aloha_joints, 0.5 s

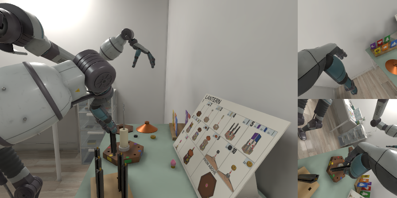R joints 36 42 -20 116 85 -83 -90, 565 -164 160, 40 24 -88, -50 86 1, 4, tips 22 45 153, 34 69 154, 9 69 155. L joints 55 57 -8 103 56 -92 15, 701 502 398, 0 0 -100, -100 0 0, 119, tips 21 14 152, 30 -130 154, 6 -130 154. Torso joints 521. Base. Camera 657 -726 371, 7 98 -18, 100 -7 2
[0.962, 0.992, -0.141, 1.794, 0.981, -1.597, 0.262, 1.00, 0.021, 0.014, 0.152, 0.030, -0.130, 0.154, 0.006, -0.130, 0.154, 0.621, 0.725, -0.347, 2.019, 1.486, -1.455, -1.576, 0.03, 0.022, 0.045, 0.153, 0.034, 0.069, 0.154, 0.009, 0.069, 0.155, 0.521, 0.000, 0.000, 0.000]

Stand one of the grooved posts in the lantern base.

[0.961, 0.992, -0.140, 1.793, 0.982, -1.596, 0.262, 1.00, 0.021, 0.014, 0.152, 0.030, -0.130, 0.154, 0.006, -0.130, 0.154, 0.767, 0.680, -0.468, 1.895, 1.635, -1.676, -1.849, 0.00, 0.023, 0.061, 0.147, 0.032, 0.062, 0.152, 0.008, 0.061, 0.151, 0.521, 0.000, 0.000, 0.000]
